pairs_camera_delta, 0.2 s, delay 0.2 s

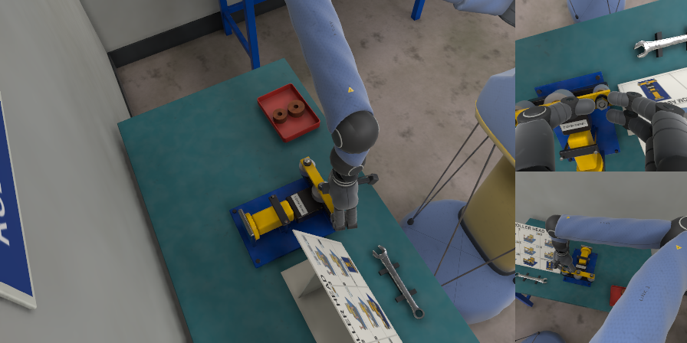R 217 105 1154, 8 51 86, 12 85 -52, 17, tips 0 -21 159, 15 19 160, -15 19 160. Base. Camera 1182, -8 -51 -86

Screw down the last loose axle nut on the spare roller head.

position x=-1 y=+1 z=+1 rotation rx=-3.7 ry=-21.6 rz=-36.4 thumb thumb_x=+0 thumb_y=+0 thumb_z=+0 index index_x=+0 index_y=-1 index_z=+0 middle middle_x=+0 middle_y=+0 middle_z=+0 | base forward=+0 left=+0 turn_left=+0.0
